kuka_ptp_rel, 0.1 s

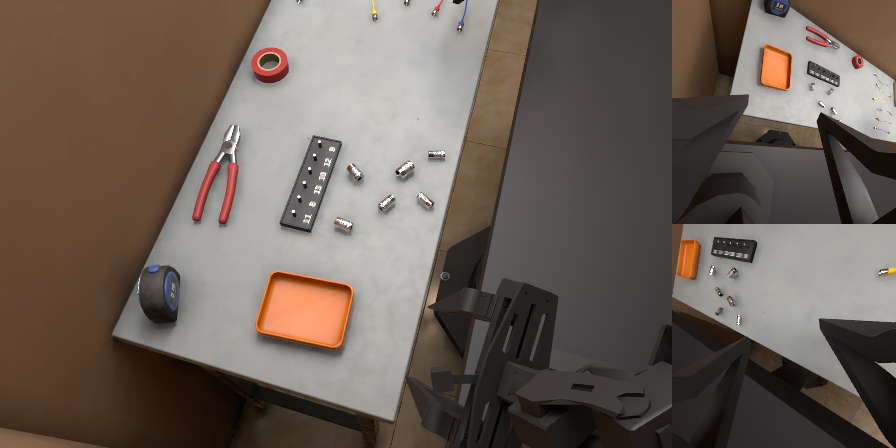R joints 54 3 116 10 26 -164, 313 -92 144, 27 51 -81, 56 -77 -30, 66. L joints -44 -64 150 40 79 135, 226 451 216, 62 -29 -73, -7 -95 31, 66. Camera 235 586 735, 19 -40 -89, -95 -29 -8

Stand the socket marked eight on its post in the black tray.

L: PTP_REL {A1 3.65, A2 4.37, A3 -1.05, A4 -0.52, A5 -0.45, A6 -0.39}
